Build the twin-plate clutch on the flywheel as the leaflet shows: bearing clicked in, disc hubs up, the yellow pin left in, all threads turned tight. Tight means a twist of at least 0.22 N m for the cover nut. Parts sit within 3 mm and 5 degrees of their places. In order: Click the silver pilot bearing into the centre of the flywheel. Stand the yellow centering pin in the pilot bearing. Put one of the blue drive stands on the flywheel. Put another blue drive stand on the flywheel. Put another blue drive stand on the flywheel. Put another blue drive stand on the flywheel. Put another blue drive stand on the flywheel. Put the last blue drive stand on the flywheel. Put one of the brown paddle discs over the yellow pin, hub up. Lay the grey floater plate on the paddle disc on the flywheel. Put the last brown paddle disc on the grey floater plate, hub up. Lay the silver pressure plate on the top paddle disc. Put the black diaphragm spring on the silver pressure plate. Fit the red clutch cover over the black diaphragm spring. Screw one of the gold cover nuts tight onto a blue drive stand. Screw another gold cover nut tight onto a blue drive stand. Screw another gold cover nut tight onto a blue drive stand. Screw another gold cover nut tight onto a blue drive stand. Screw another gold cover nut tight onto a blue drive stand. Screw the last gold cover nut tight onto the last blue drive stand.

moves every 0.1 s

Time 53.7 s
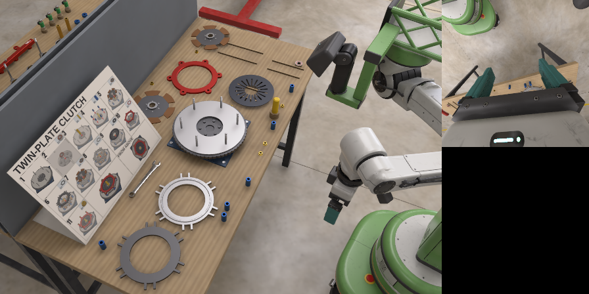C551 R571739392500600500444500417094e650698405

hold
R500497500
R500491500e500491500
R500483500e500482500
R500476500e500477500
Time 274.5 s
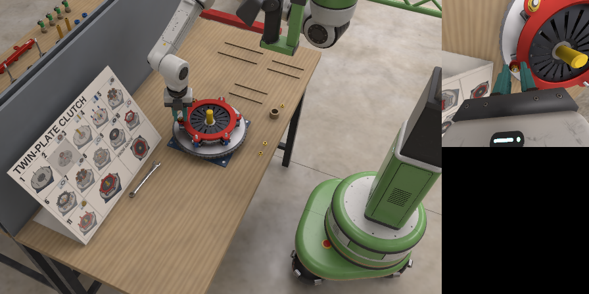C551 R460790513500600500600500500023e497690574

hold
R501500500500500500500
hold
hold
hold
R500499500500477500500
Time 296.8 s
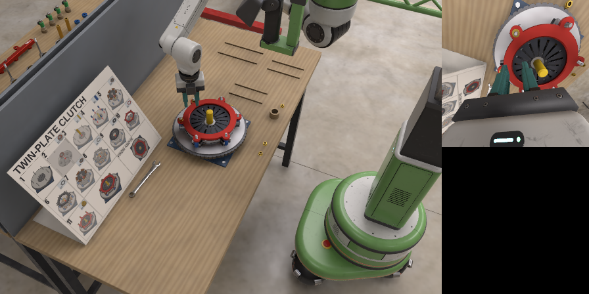C551 R472780522500600500598500521028e506682586

R526500521500461500500
R525500521500462500500
R526500521500462500500
R526500521501462500500
R526500521501462500500
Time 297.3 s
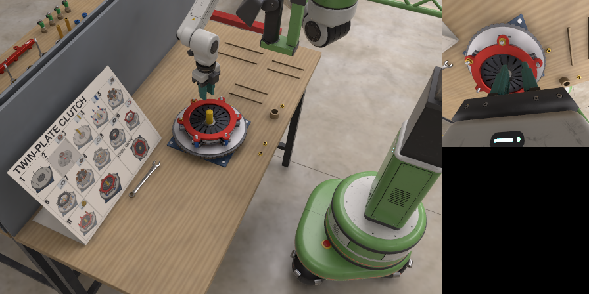C551 R485780533500600500562501579028e517680597

R526500521500462500500
R526500521500461499500
R525500521500461500500
R525500520500462500500
R525502520500462500500
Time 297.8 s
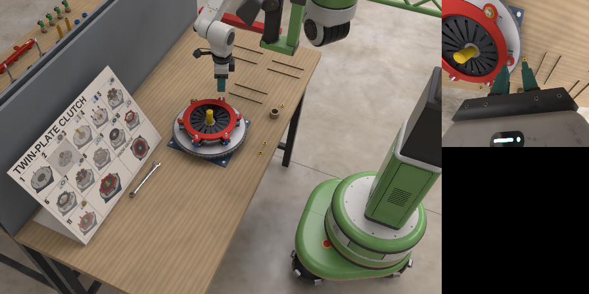C551 R499780544500600500496500600028e531677605

R523509518500462500500
R521519517500462500500e517512511
R516531513500463500500e511528512
R511541508500466500500e501535508
R505543504501473500500e491535501
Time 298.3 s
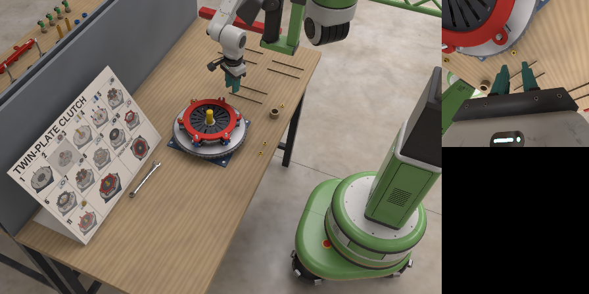C551 R508793551500600499435501576028e538685611

R502539501501480500500e486527497
R500529500500486500500e490521497
R500519500500491500500e493512498
R500509500e496507498
R500502500
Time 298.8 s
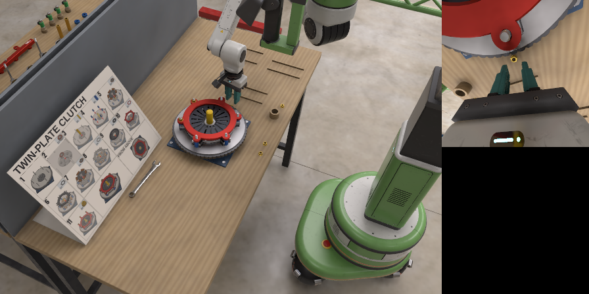C551 R508807552500600500419500559028e534695610

hold
hold
hold
R498508496
R496516493
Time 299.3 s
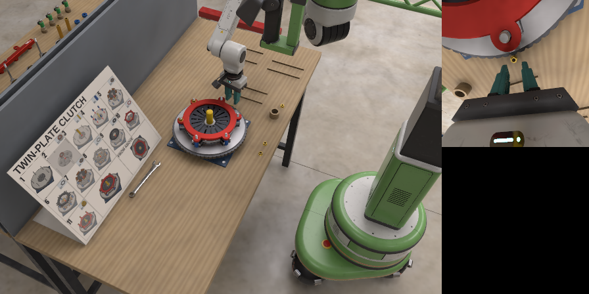C551 R508808551500600500419500559028e533696610

R497517494
R499513498
R500507499
hold
hold
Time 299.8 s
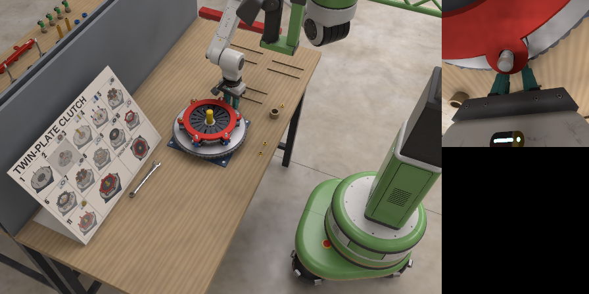C551 R507814550500600500419500559028e531702609

R500499500500500500472
hold
hold
hold
hold
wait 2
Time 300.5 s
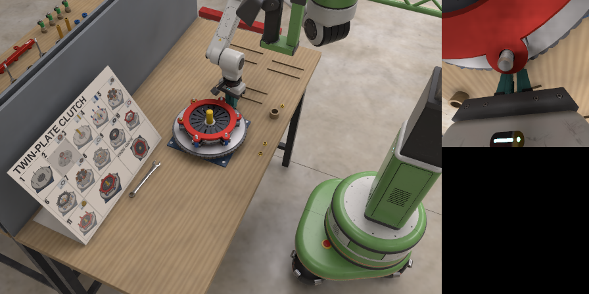C551 R507814550500600500419500559012e531702609

hold
hold
hold
R500494500500494500500
R500486500500487500500
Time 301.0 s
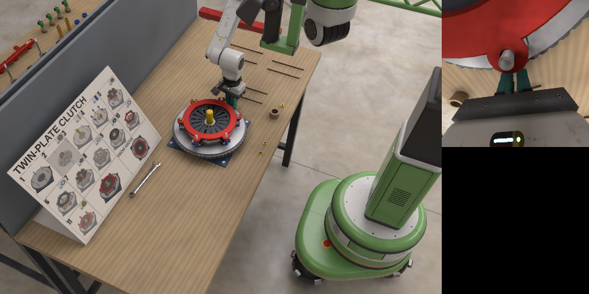C551 R507813550500600500418500557012e530701608

R500475500500478500500
R500468500500470500500
R500466499500465500500e502466497
R499468498500462500500e507474500
R498473498500462500500e510484503
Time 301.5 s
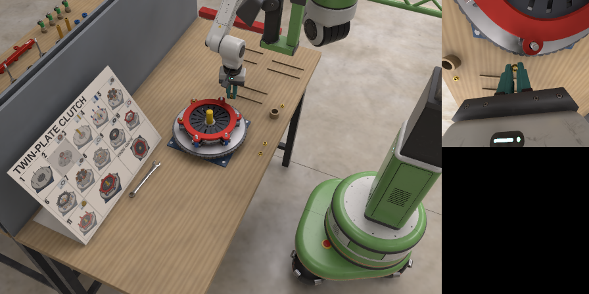C551 R507797549500600500400500506012e531685607

R497478497500462500500e508490502
R496484495500462499500e500490498
R494489493500461500500
R493492492500461500500e494497496
R494493493500462500500e498505499
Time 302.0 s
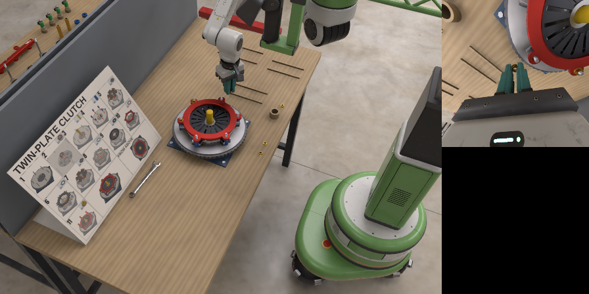C551 R504789547500600500420500440012e531680606

R494493493500462500500e496501497
R493493493500462500500e493494495
R493493492500462500500
R494493493500462500500
R494493493500461500500
